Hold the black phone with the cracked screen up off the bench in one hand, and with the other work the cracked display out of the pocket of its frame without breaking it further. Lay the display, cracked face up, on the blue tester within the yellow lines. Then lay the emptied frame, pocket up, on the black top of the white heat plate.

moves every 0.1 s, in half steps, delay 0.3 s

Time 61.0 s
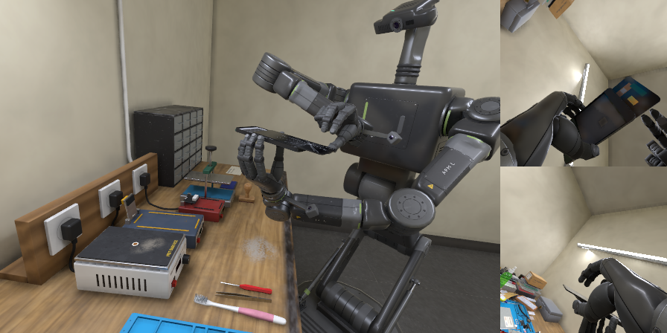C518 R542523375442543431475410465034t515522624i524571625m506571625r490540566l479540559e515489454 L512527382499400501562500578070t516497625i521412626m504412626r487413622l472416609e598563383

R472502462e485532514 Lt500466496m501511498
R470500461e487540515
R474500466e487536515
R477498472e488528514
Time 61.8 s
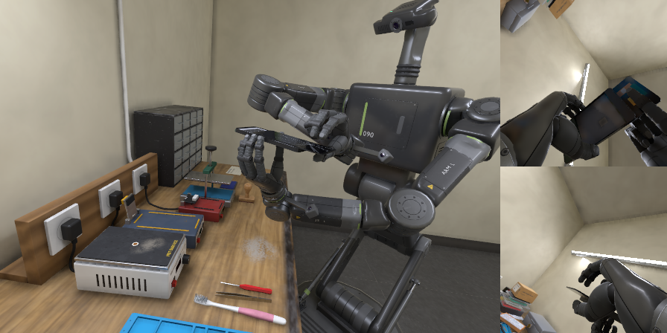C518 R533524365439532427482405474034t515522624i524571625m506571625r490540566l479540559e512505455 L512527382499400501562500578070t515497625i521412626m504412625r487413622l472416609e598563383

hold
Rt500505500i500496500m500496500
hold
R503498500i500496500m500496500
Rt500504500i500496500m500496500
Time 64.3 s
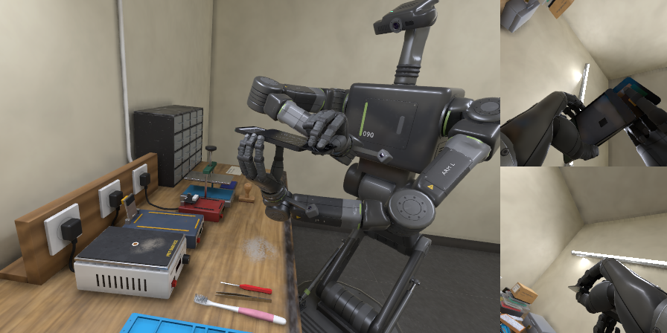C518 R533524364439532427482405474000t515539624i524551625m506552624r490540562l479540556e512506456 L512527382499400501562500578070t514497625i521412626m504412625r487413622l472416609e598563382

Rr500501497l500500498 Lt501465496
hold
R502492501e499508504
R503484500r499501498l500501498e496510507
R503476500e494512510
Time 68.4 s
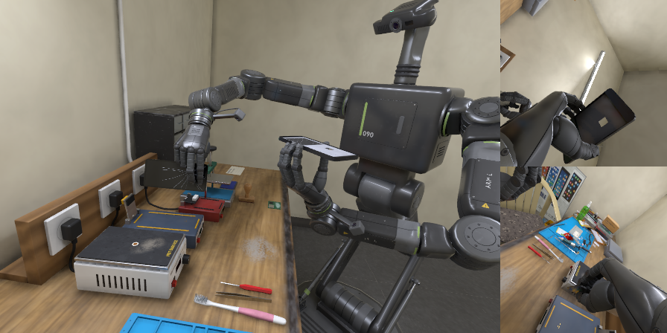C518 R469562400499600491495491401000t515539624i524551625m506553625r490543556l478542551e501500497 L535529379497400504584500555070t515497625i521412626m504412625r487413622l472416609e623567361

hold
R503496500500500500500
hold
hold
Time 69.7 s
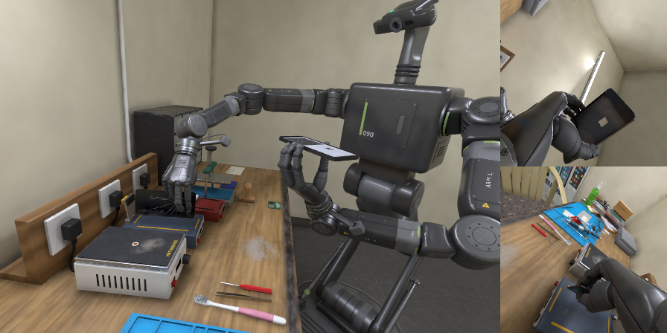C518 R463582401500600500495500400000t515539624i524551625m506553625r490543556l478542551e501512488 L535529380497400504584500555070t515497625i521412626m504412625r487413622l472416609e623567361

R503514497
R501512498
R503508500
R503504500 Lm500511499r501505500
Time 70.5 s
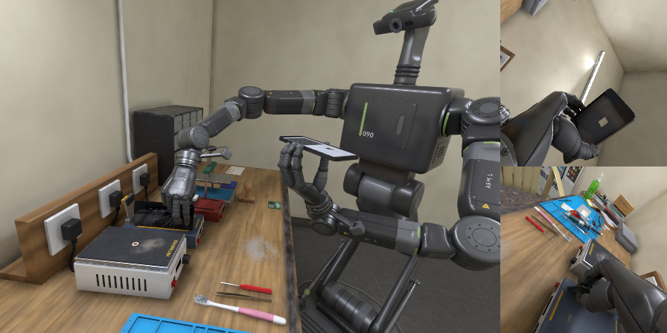C518 R462589398498600500492500400000t515539624i524551625m506553625r490543556l478542551e501514484 L535529380497400504584500554070t515497625i521412626m504412625r488413622l472416609e623567361

R503504505t500499500i500501500m500501500
R503508508t500499500i500502500m500502500
R504510511501496498500t500499500i500503500m500503500
R501508511500490497500t500498500i500503500m500503500
R501508511500490497500t500491500i501513500m500509500r500499504l500499503
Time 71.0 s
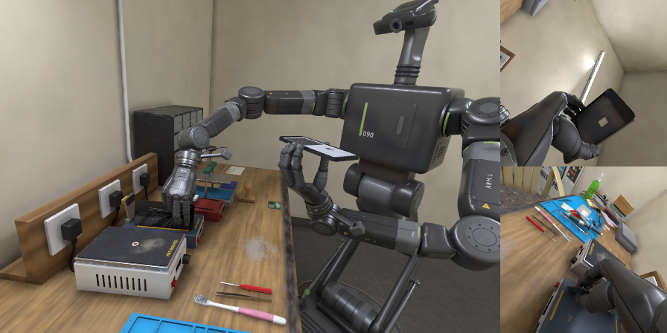C518 R463589398498600500492500400001t515537624i524552626m506554625r490543556l478542551e501514485 L535529379497400504584500555070t515497625i521412626m504412626r488413622l472416609e623567361

R502508510t500486500i500516500m500514501r500499503
R503506508t500483500i499519499m500517500r500498506l501498506
R505506507t500482500i499517500m500518500r500499504l500499503
R503504505t500482500i499517500m500518500r500500504
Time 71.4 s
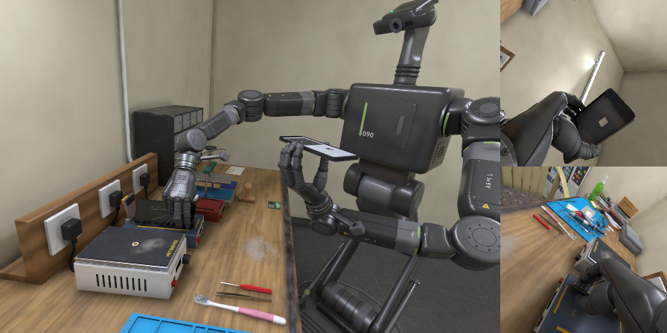C518 R463592401499600500497500400014t515532624i525561626m506561625r490542558l478541552e501517485 L535529379497400504584500554070t515497625i521412626m504412626r488413622l472416609e623567361

R502500507t500482500i500517500m500518500r500500503l500500502
R502498507t500485500i500517500m500515500
R502498507m500511500r500500502
R503498505i500504500r500500502l501500502
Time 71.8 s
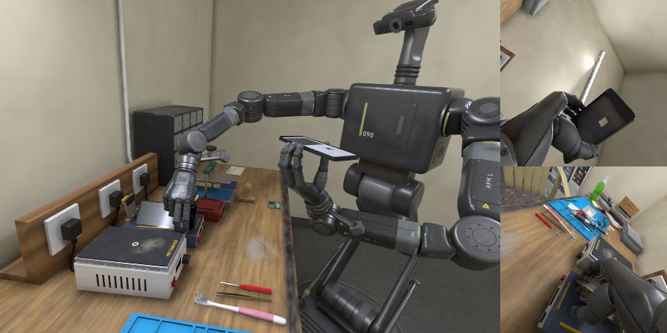C518 R463593402499600500497500400059t515509625i524583626m506583625r490541563l478540556e501518486 L535529380497400504584500554070t515497625i521412626m504412626r488413622l472416609e623567361

R503498508t500495499i500499500m500501500
R502498510t500494499r500499501
R502498513t501492499
R502500513t501490499m500499500
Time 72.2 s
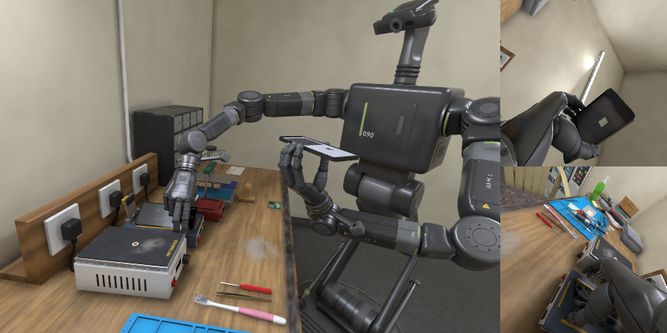C518 R463593403499600500497500400079t515502625i524597626m506596625r490541566l479539559e501518488 L535529379497400504584500555070t515497625i521412626m504412626r488413622l472416609e623567361

R502500513t501489498
R502500513t501487498
R502500513t502486497
R502500513t502485497
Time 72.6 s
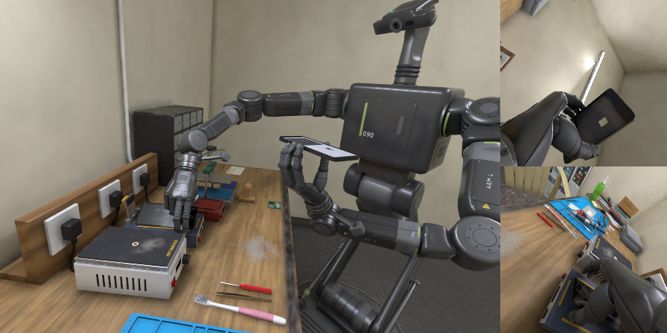C518 R463593404499600500497500400077t514503626i524595626m506596625r490540566l479539559e501518489 L535529379497400504584500555070t515497625i521412626m504412626r488413622l472416609e623567361

R502500513t502484497
R502500513
R503498508t500499500
Rt499508501
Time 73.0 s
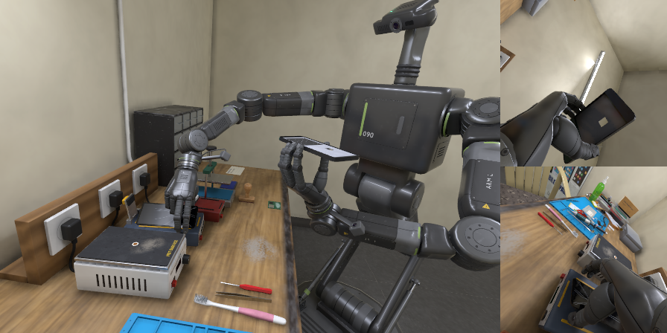C518 R463593405499600500497500400080t515500625i524595626m506595625r490540566l479539559e501518490 L535529379497400504584500554070t515497625i521412626m504412626r488413622l472416609e623567361

R503498503t499510502m500496500
Rm500495500
hold
Rt500505500i500498500m500497500r500500499
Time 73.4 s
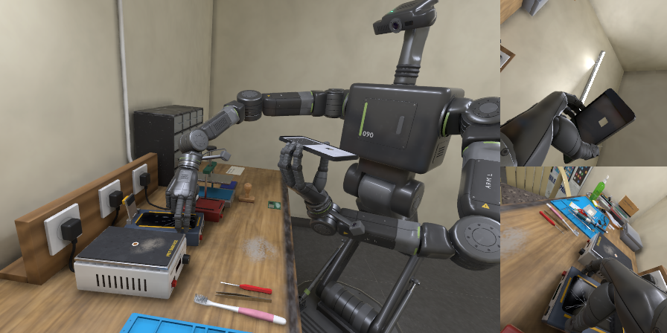C518 R463593407499600500497500400088t516494624i524595626m506599625r490540566l479539559e501518492 L535529380497400504584500554070t515497625i521412626m504412626r488413622l472416609e623567361

Rt500512501i500495500m500494500r500500497l500500498
Rt500518501i499492501m500490500
R503498500t500513501i499495501m500492500r500500497l501500497
Rt500508500i500496500m500495500r500500497
R503492497t500502499i500499499m500501500r500500497l501501498
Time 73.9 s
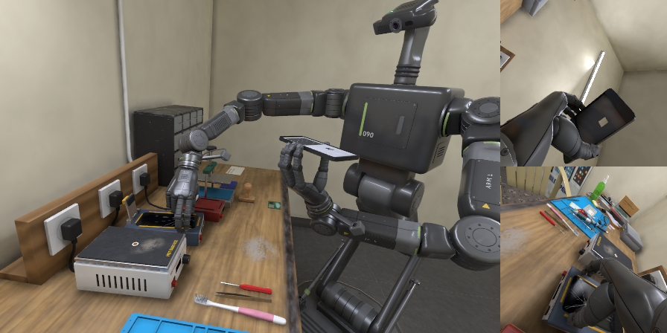C518 R463593407499600500497500400076t515503625i524592626m506597625r490540565l479539558e501518492 L535529379497400504584500555070t515497625i521412626m504412626r488413622l472416609e623567361

R503480497t500500499i500500499r500500497l500500498 L501498498
R504466498t500499500i500502500m500502500r500501498l500501498e499476507
R509456502t500495500m500499500r500500504l500499504e498466511
R512448508t500491500i500506500m500504500r500500505
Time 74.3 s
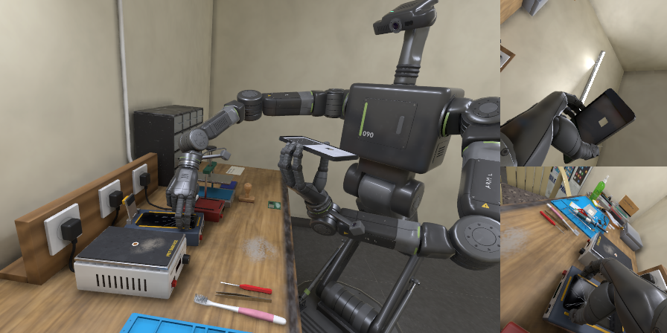C518 R463593408500600501497501400067t515508625i523588626m506591625r490540561l479540555e501517492 L535529380497400504584500554070t515497625i521412626m504412626r488413622l472416609e623567361

R513456509 L504498501
R509474505r500500502l500500502
Rm500501500
R501496498
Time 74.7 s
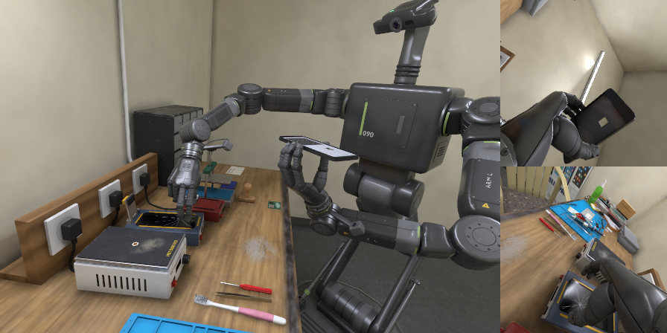C518 R464584408499600500497500400077t515501625i523593626m506593625r490540564l479539558e500512495 L535529380497400504584500555070t515497625i521412626m504412626r488413622l472416609e623567361

R503496500t500498500i500502500m500501500
R504474501t500496500i500504500m500504500
R504444501t500497500
R507422498500502500500
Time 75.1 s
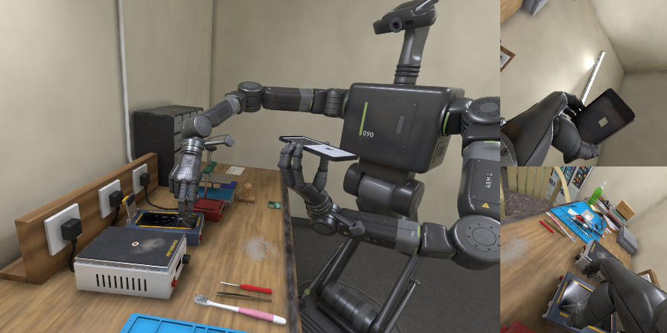C518 R465583409499600500497500400082t515498625i523595625m506596625r490540566l479539560e500510496 L535529379497400504584500554070t515497625i521412626m504412626r488413622l472416609e623567361

R512422495502504501500
R522420490502510501500e503446505
R533410484502516501500e508430507 L503498500
R545402478500520503500e513420506
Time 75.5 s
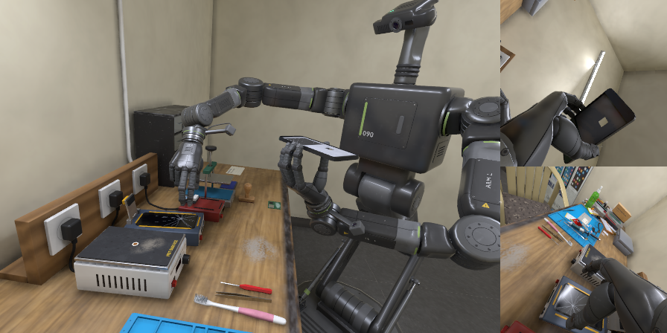C518 R465572408500600500496500400089t515495625i523599625m506599625r490540566l479539560e500506498 L535529380497400504584500554070t515497625i521412626m504412626r488413622l472416609e623567361

R554400475502522504500
R554404475503524503500
R551406475502524501500
R551410475502522501500e526428485
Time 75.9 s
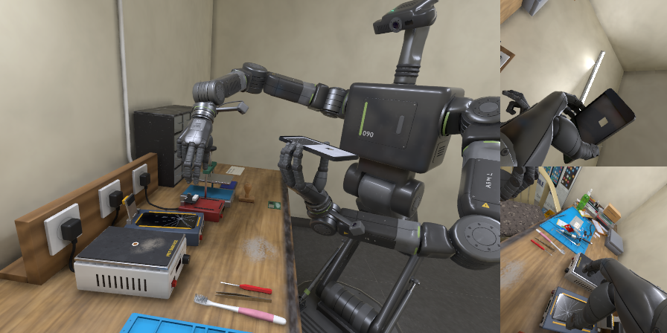C518 R472555405498600501486501401089t515495625i523599625m506599625r490540566l479539560e502493500 L535529380497400504584500554070t515497625i521412626m504412626r488413622l472416609e623567361

R551412475500522503500e530426481
R555414474502524504500
R559424472503524503500
R566432467503524503500
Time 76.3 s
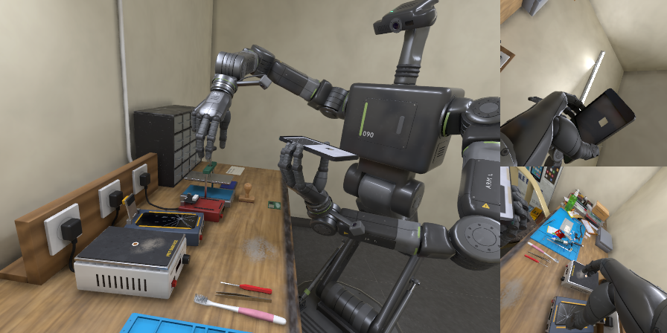C518 R481537400497600502470501405089t515495625i523599625m506599625r490540566l479539560e506478498 L535529380497400504584500555070t515497625i521412626m504412626r488413622l472416609e623567361

R570444465502526501500
R578456462500526503500e549440450
R584466459500528503500e557440444
R588474457502528504500e561446436
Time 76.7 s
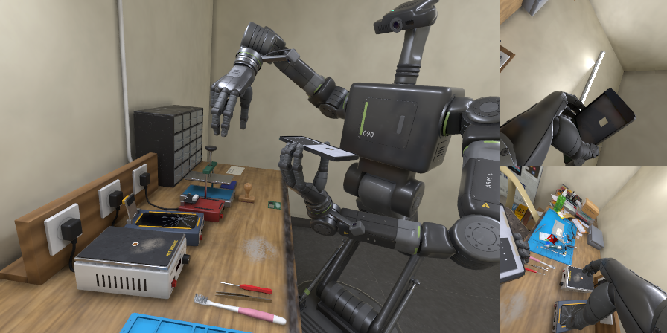C518 R493523394495600505455502411089t515495625i523599625m506599625r490540566l479539560e513465493 L535529380497400504584500555070t515497625i521412626m504412626r488413622l472416609e623567362

R590478454502528504500e562456429
R593482454503528503500e552474428
R593484454502528501500e537496427
R597486452500530503500e541502422
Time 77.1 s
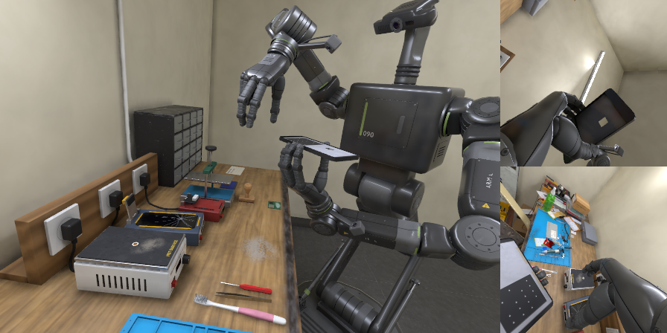C518 R509516386494600506439502421089t515495625i523599625m506599625r490540566l479539560e523453482 L535529379498400504584500555070t515497625i521412626m504412626r488413622l472416609e623567361

R601488450502530504500e562496413
R595492455502528504500e571492421
R574500467500522503500e554502438
R543514481500514500500e517516459
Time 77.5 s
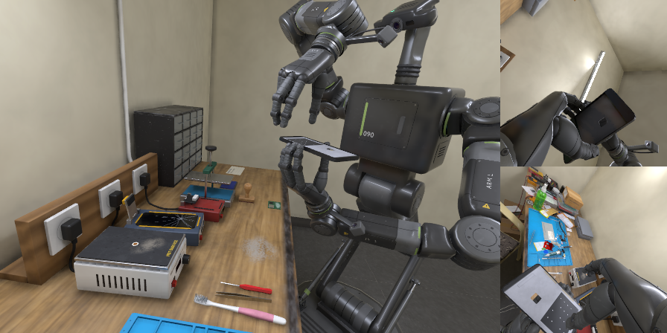C518 R527514377494599509424501435089t515495625i523599625m506599625r490540566l479539560e532450468 L535529379497400504584500554070t515497625i521412626m504412626r488413622l472416609e623567361

R517526496500506500500e487526475
R500524503500502500500e481522489
R498514506e487512497
hold
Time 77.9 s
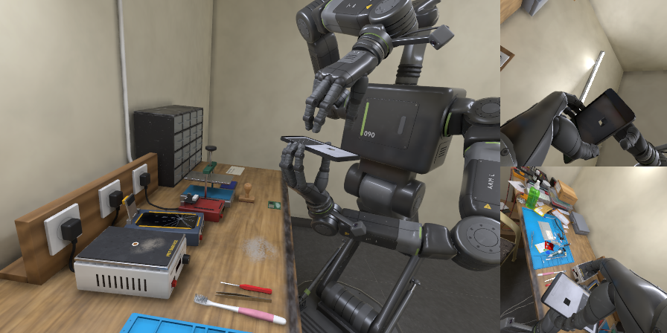C518 R541515370494599511416501446089t515495625i523599625m506599625r490540566l479539560e543451455 L535529379498400504584500555070t515497625i521412626m504412626r488413622l472416609e623567361

hold
hold
hold
hold
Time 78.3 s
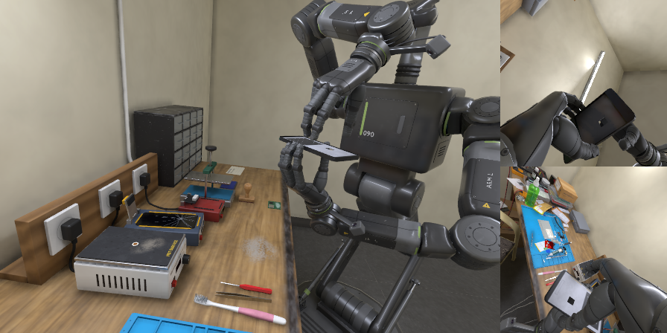C518 R540518370494599511416500446089t515495625i523599625m506599625r490540566l479539560e540453453 L535529379498400504584500555070t515497625i521412626m504412626r488413622l472416609e623567362

R497498503
hold
hold
hold
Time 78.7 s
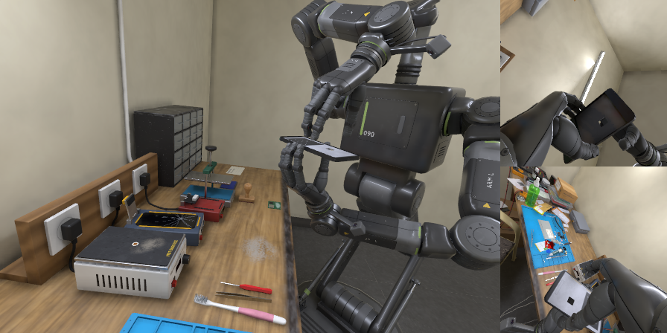C518 R540518370494599511416500446089t515495625i523599625m506599625r490540566l479539560e540453453 L535529379497400504584500555070t515497625i521412626m504412626r488413622l472416609e623567362

R503520505e488514495
R506540508500502500500e478528489
R503546508e478528489
R500532506e488518492
